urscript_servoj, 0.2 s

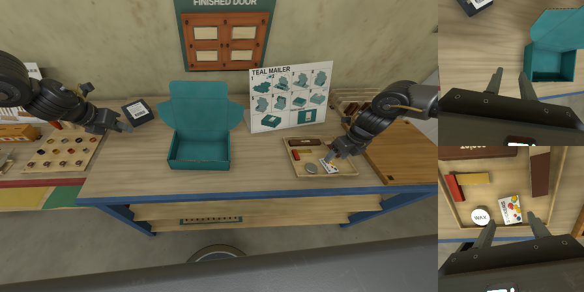R joints 105 66 -126 98 -67 3 -66, 451 -517 70, 0 0 -100, 13 -99 0, 67. L joints 112 54 -113 117 -54 -3 -41, 553 287 211, 39 -28 -88, -27 -95 18, 35. Torso joints 750. Base. Camera 125 -7 619, 62 -6 -78, -9 -100 0
servoj([1.8369, 1.1474, -2.2015, 1.7187, -1.1692, 0.0506, -1.1536]) # right
rq_move(99) # right
servoj([1.9632, 0.9445, -1.9767, 2.0362, -0.9442, -0.0565, -0.7190]) # left
rq_move(174) # left
set_torso([0.750])
set_base([0.000, 0.000, 0.0000])

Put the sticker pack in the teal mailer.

servoj([1.7788, 1.1383, -2.2033, 1.6967, -1.1174, 0.0319, -1.1541]) # right
servoj([1.9628, 0.9430, -1.9767, 2.0353, -0.9443, -0.0567, -0.7187]) # left
set_base([0.000, 0.000, 0.0002])
